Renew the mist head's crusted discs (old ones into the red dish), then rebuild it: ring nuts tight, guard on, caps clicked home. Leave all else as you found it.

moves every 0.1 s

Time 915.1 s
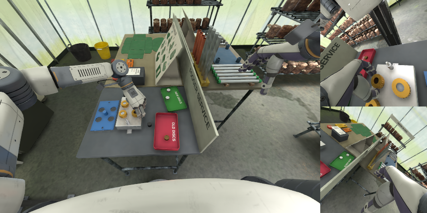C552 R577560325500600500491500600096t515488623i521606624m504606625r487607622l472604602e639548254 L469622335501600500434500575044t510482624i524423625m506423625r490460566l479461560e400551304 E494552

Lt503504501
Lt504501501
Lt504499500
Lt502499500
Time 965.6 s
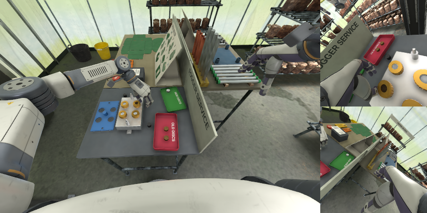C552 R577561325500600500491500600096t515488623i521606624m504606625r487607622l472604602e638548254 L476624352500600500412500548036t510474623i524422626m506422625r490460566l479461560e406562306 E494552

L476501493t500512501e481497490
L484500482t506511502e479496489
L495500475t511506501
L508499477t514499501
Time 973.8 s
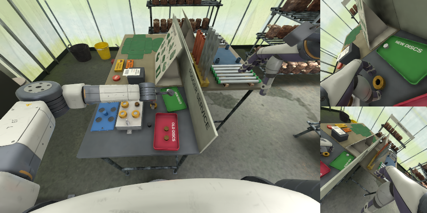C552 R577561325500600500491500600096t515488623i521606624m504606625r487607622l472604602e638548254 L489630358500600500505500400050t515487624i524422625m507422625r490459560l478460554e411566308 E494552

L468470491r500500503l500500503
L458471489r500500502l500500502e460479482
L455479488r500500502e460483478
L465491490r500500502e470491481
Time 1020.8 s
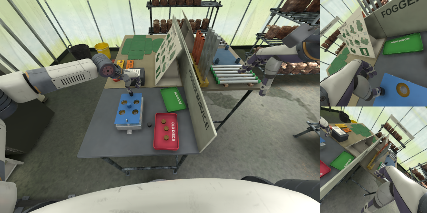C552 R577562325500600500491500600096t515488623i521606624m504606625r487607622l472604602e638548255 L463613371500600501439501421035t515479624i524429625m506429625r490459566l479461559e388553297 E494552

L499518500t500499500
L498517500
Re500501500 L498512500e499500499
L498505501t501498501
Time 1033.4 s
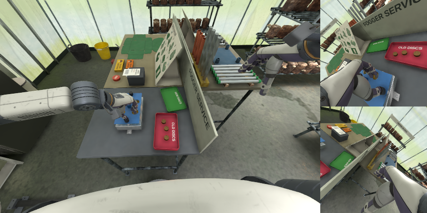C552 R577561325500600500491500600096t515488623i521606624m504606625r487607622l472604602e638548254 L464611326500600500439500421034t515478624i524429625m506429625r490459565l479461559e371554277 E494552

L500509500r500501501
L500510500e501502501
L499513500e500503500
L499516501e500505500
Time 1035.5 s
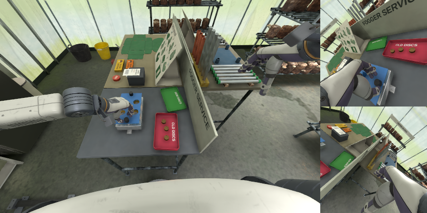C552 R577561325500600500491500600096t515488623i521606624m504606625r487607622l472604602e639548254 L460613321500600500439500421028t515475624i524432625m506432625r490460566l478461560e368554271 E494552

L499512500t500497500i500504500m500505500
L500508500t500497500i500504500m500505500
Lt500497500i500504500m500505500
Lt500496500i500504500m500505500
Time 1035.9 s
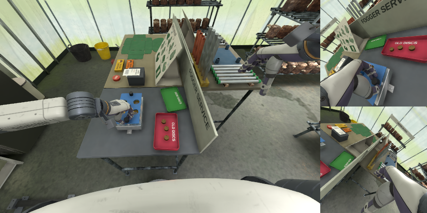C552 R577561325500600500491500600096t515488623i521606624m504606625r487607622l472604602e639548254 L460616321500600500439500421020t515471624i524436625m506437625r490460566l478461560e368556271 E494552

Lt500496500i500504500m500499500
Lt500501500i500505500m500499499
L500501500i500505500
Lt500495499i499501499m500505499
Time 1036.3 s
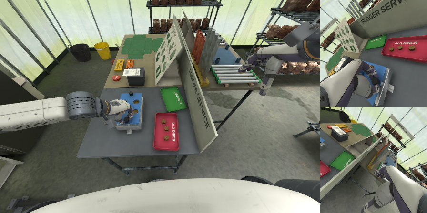C552 R577561325500600500491500600096t515488623i521606624m504606625r487607622l472604602e639548254 L460616321500600500439500421018t515471624i524440626m506437625r490460566l478461560e368556271 E494552

Lt501488497i498504498m500507498r500500497l501500498
L499499500t501489498
L499498500t501489497i499505498r500500497l501500497
L500497500t501488497i499506498m499507498r500500497l501500497
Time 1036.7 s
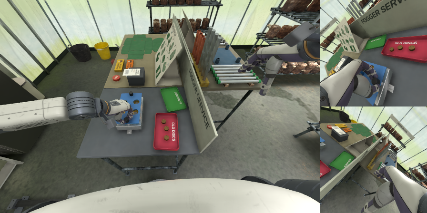C552 R577561325500600500491500600096t515488623i521606624m504606625r487607622l472604602e639548254 L460616321500600500439500421015t515469624i523440625m506439625r490460563l479461557e368556271 E494552

L500497500t501486496i499507498m499508497r500500497
Lt501484495i499508497m499509496r500500497l500500498
Lt501482494i499509497m500509496r500500497l500500498
Lt501481494m500510496l500500498
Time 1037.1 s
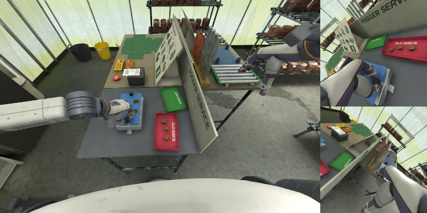C552 R577561325500600500491500600096t515488623i521606624m504606625r487607622l472604602e639548254 L460616321500600500439500421014t515469624i524441625m506439625r490460560l479461554e368556271 E494552

Lt502480493i498509497r500499498l500499498
Lm500511495l500499498
Lt501490497i499504499m500505498l500500499
L500499500t500501500i501500500m499500500r500501501l500501501
Lt500502500i500498500m500498500
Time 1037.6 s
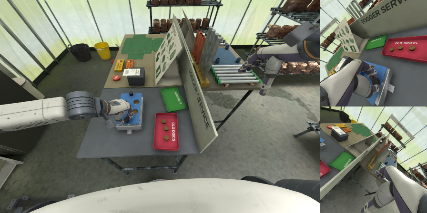C552 R577561325500600500491500600096t515488623i521606624m504606625r487607622l472604602e639548254 L460616321500600500439500421016t515470625i525440625m506439626r491460558l479461553e368556271 E494552

L500499500t500504500i500496500m500496500
L500498500t500509500i500489500m500489500r500500502l501500502
L500497500t500521499i500477500m500478499r500500503l501500503
L500493499t500522500i500475500m500476500r500500503l500500503
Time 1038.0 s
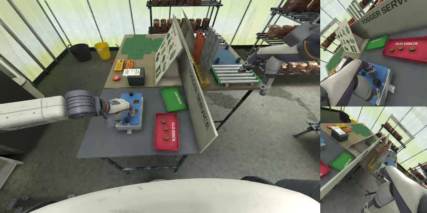C552 R577561325500600500491500600096t515488623i521606624m504606625r487607622l472604602e639548254 L460615321500600500439500421037t515480625i525428625m506427626r491460560l479461555e368556271 E494552

L500487499l500500503
L500475500m500493500r500500502l500500503e499485500
L500461500i499498500r500500502l500500502
L500452500l500500502
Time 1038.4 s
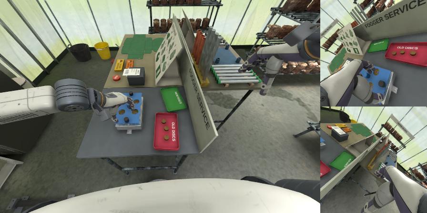C552 R577561325500600500491500600096t515488623i521606624m504606625r487607622l472604602e639548254 L460602321500600500439500421070t515496624i524411625m506411625r491460564l479461558e368550271 E494552

L500449500r499500502
L500455500
L500467500
L500481500r500499501
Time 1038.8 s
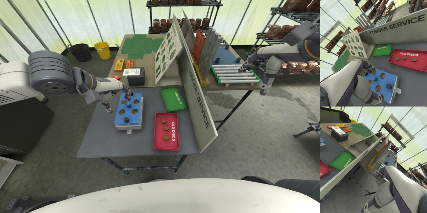C552 R577561325500600500491500600096t515488623i521606624m504606625r487607622l472604602e639548254 L460587321500600500439500421070t515496624i523411625m506411625r490461565l478461560e368543270 E494552

L500492500
hold
hold
hold
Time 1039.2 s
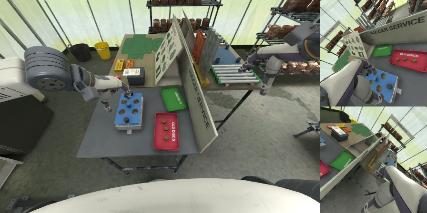C552 R577561325500600500491500600096t515488623i521606624m504606625r487607622l472604602e639548254 L460585321500600500439500421070t515496624i523411625m506411625r490460566l478461560e368542270 E494552

hold
hold
hold
hold
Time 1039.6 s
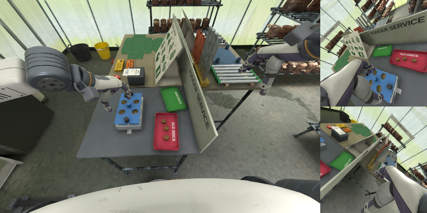C552 R577561325500600500491500600096t515488623i521606624m504606625r487607622l472604602e639548254 L460585321500600500439500421070t515496624i523411625m506411625r490460566l478461560e368542270 E494552

hold
hold
hold
hold
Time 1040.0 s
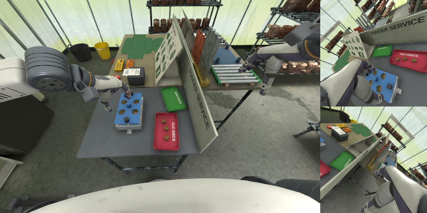C552 R577561325500600500491500600096t515488623i521606624m504606625r487607622l472604602e639548254 L460585321500600500439500421070t515496624i523411625m506411625r490460566l478461560e368542270 E494552

done
